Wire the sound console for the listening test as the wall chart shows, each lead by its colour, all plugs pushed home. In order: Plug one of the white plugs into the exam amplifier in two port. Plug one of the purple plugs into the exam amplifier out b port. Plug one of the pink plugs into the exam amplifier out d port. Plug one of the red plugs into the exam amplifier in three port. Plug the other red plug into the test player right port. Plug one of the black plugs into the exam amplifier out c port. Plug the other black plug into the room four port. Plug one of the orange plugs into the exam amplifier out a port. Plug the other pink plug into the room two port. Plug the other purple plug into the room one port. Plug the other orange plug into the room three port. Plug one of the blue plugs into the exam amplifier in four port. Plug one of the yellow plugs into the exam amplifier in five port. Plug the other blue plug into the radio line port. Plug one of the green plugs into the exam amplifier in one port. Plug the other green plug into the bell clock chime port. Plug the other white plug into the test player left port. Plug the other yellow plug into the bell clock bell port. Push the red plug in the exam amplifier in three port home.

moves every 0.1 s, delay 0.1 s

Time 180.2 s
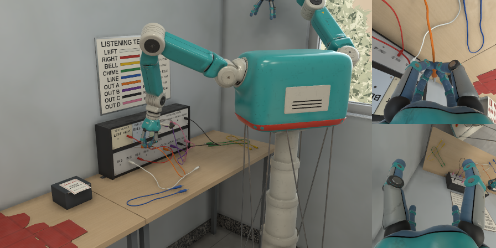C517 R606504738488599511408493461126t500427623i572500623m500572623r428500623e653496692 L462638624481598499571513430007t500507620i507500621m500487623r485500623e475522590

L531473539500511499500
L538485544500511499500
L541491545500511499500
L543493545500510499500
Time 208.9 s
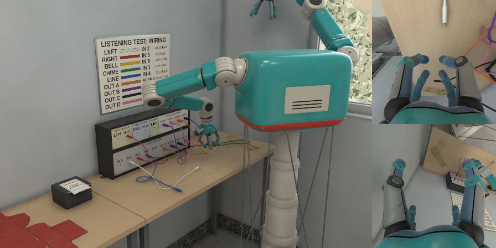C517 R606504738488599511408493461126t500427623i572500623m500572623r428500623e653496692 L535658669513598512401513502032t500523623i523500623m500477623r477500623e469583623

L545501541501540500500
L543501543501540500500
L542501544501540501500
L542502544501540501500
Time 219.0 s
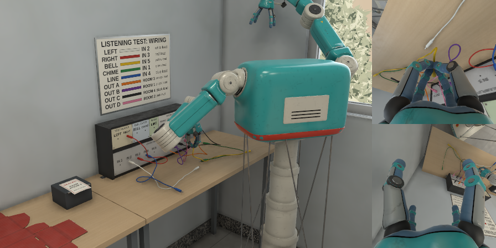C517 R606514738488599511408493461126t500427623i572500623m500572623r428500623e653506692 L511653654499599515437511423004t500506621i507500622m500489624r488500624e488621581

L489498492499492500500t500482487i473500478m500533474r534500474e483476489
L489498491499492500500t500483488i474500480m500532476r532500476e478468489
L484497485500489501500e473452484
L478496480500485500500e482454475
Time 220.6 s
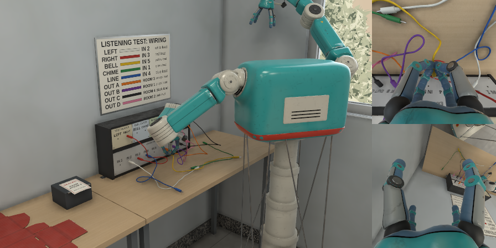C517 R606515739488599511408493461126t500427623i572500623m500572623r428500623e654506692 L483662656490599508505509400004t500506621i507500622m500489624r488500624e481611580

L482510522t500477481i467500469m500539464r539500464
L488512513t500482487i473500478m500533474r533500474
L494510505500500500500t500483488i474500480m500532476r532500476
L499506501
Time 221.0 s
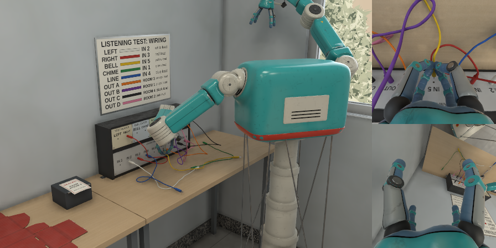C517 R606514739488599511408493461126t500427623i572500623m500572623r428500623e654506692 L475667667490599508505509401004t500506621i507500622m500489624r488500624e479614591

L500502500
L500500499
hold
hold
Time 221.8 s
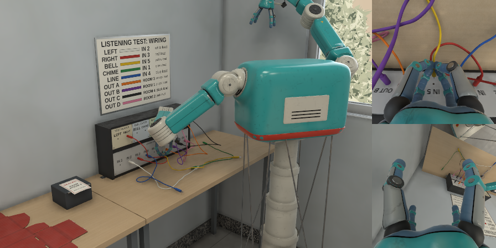C517 R606514738488599511408493461126t500427623i572500623m500572623r428500623e654506692 L474669669490599509505509401004t500506621i507500622m500489624r488500624e480615592

L492498507
L493498506
L495499505
L496499503
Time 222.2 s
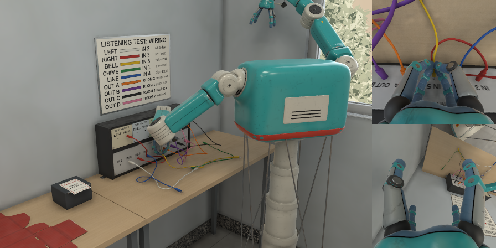C517 R606514739488599511408493461126t500427623i572500623m500572623r428500623e654506692 L470668672489599510506510401004t500506621i507500622m500489624r488500624e479615595

Lt500481485i471500475m500535471r535500471
L498499502t500478483i468500471m500537467r538500467
Lt500476480i466500467m500540462r540500462
hold
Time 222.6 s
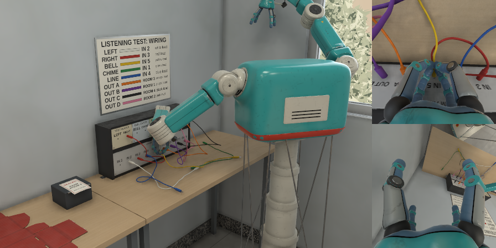C517 R606514738488599511408493461126t500427623i572500623m500572623r428500623e654506692 L470668672490599509506510401004t500506621i507500622m500489624r488500624e479615596

L499499501
L498499502
L496499503
L494499506
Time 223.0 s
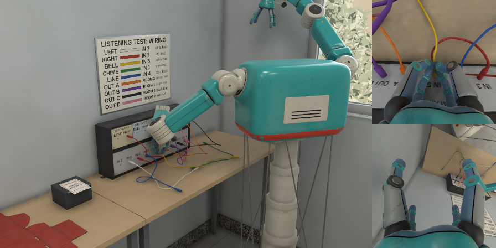C517 R606514738488599511408493461126t500427623i572500623m500572623r428500623e654506692 L469668673489599509506510401004t500506621i507500622m500489624r489500624e479615596

L491499508
L490498509
L491498508
hold
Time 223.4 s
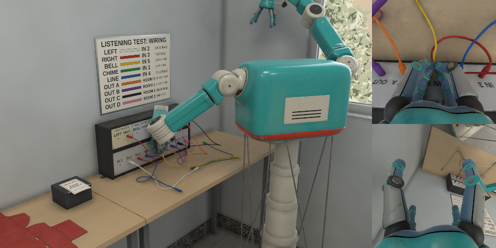C517 R607514738488599512408493461126t500427623i572500623m500572623r428500623e654506692 L468669674490599509506509401004t500506621i507500622m500489624r489500624e478614598

hold
hold
L496498503501500501500t500479483i469500471m500537467r537500467
L499498500501500500500t500490492i482500486m500523483r524500483
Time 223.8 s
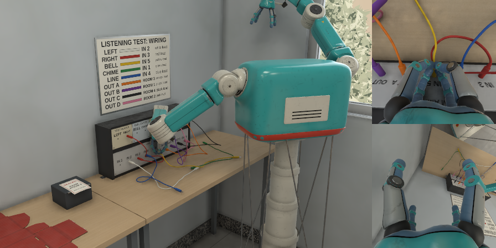C517 R607514738488599512408493461126t500427623i572500623m500572623r428500623e654506692 L468669674491599508506509401004t500506621i507500622m500489624r489500624e478614599

L500498500t500504500i500500498m500504496r504500496
Lt500509502i508500501m500496499r496500499
Lt500510503i509500502m500495499r496500499
Lt500509503i509500503
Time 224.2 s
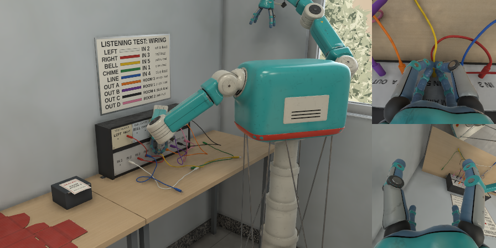C517 R606514739488599511408493461126t500427623i572500623m500572623r428500623e654506692 L468668674491599509506509401008t500509621i509500621m500488623r487500623e478614598

L501499499t500506501i506500501m500494500r495500500
L502495498t500507500i508500500m500488501r492500500
L504491495m500487500
L510486487500504500500m500489501e500497487
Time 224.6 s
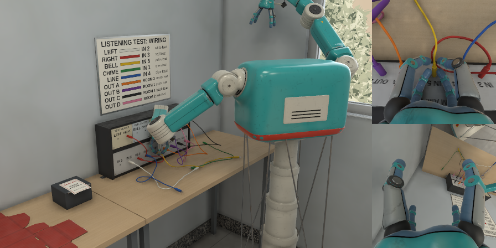C517 R606514739488599511408493461126t500427623i572500623m500572623r428500623e654506692 L469668674491599509506510401023t500519624i518500623m500483622r482500623e478614597

L518484476500511500500i502500500m500496500
L525487463500522500500m500502500
L528492454500532501500m500504500
L523495455501539501500
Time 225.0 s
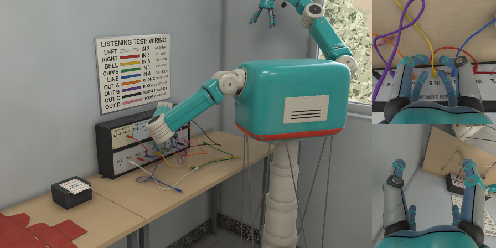C517 R606515739488599511408493461126t500427623i572500623m500572623r428500623e654506692 L476662664492599511488510401035t500523623i522500623m500474623r477500623e478610586

L515497461501542500500
L507499467501543500500
L503499471501543501500e500468476
L502499473501543501500e500469480
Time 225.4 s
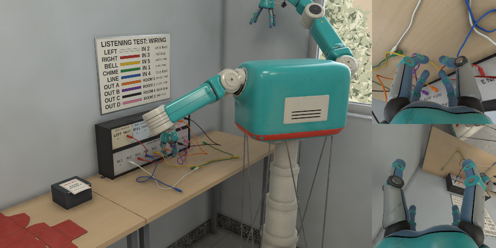C517 R606514738488599511408493461126t500427623i572500623m500572623r428500623e653506692 L484661647500599514433510427032t500523623i522500623m500477623r477500623e477595569

L503499473501544500500e500470485
L502499473501544500500
L502499473501544501500
L502498473501544501500
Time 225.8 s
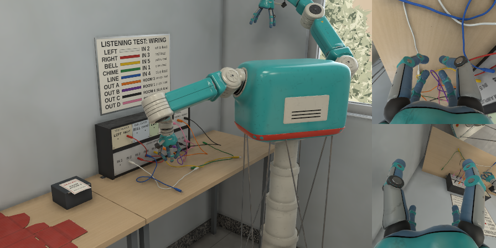C517 R606514738488599511408493461126t500427623i572500623m500572623r428500623e654506692 L485661635509599512402511483032t500523623i522500623m500477623r477500623e477582562

L503498473501544500500
L503499473500543500500e504486491
L503500473500544500500e511504484
L504500473500544500500e511504484
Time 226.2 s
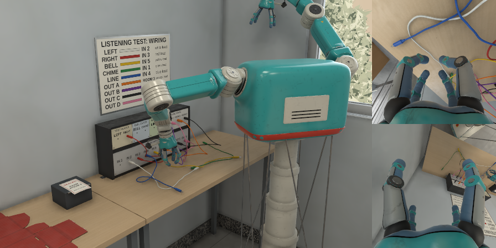C517 R606514739488599511408493461126t500427623i572500623m500572623r428500623e654506692 L487661624515599505412511547032t500523623i522500623m500477623r477500623e478572559

L504500473500544500500e509501488
L504503473500544500500e508500490
L503508474500542500500e504495495
L503514479500535500500e495490506
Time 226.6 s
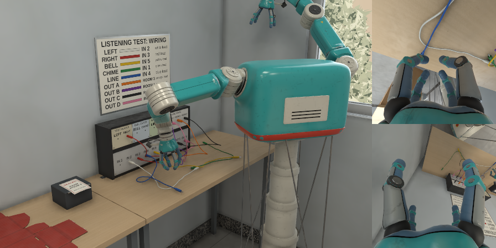C517 R606515738488599511408493461126t500427623i572500623m500572623r428500623e653506692 L488662612516599494460512591032t500523623i522500623m500477623r477500623e483573552

L502519485500527500500e479475529
L501519490500519500500e474472539
L500515494500509500500e483486529
L500509498500502500500e493500513
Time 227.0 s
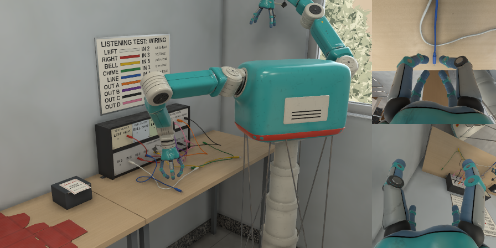C517 R606514738488599511408493461126t500427623i572500623m500572623r428500623e653506692 L489670604513598488501512599032t500523623i522500623m500477623r477500623e476564562

L501503499e498502503
Le499501502
L500499500
hold
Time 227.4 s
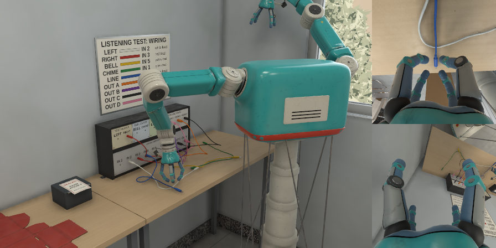C517 R606514738488599512408493461126t500427623i572500623m500572623r428500623e653506692 L490672604512598487503512599032t500523623i522500623m500477623r477500623e474564566

hold
L502502498
L505507497500499500500e500508499
L507514497500498500500e498513502
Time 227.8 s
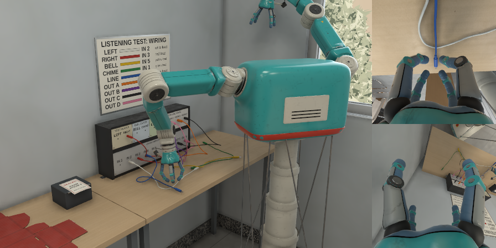C517 R606514738488599511408493461126t500427623i572500623m500572623r428500623e654506692 L490673604512598487503512599032t500523623i522500623m500477623r477500623e474564565

L507519497500498501500e500518501
L505518498e501519499
L502514499e500514501
L500508500e499508503
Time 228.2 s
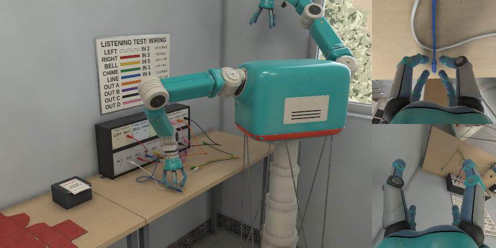C517 R606515738488599511408493461126t500427623i572500623m500572623r428500623e653506692 L492680603512599488500512599032t500523623i522500623m500477623r477500623e474571566

L501504500e498502503
L501503498500500499500
L501503498
Lt500503501i502500501
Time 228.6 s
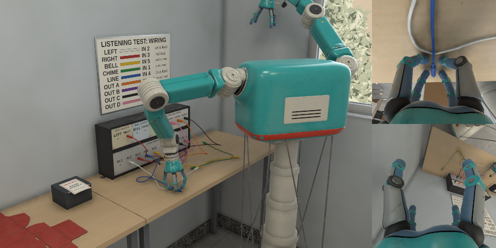C517 R606515739488599511408493461126t500427623i572500623m500572623r428500623e654506692 L492682603512599488500512599030t500520622i521500622m500477623r477500623e473572567

hold
Lt500499501i499500501m500504500r504500500
L500501498t500498501i498500501
L500500498m500504500r504500500e498498503
L500500498t500497501i497500501m500505500r505500500e498498503
